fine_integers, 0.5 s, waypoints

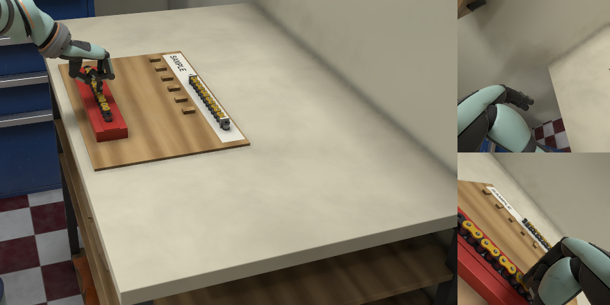R 360 -446 884, 15 -7 -99, 91 -38 17, 0, tips 18 37 67, 14 40 105, 5 37 62. L 465 -55 1175, 0 0 -100, -100 0 0, 81, tips 13 10 103, 18 -89 104, 3 -90 105. Camera -212 -1378 1426, 59 60 -54, 73 -69 4
35954,-44621,88353,24998,16562,1366,0,1758,3718,6750,1449,3983,10450,506,3657,6230,46480,-5488,117478,22208,-22210,-29,8060,1269,1030,10332,1783,-8902,10427,340,-8951,10525

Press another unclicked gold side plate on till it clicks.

35023,-46716,89489,25048,16575,1336,0,1799,3685,6774,1426,4016,10482,518,3633,6208,46554,-5568,117493,22212,-22213,-19,8060,1269,1030,10332,1783,-8902,10426,340,-8951,10525
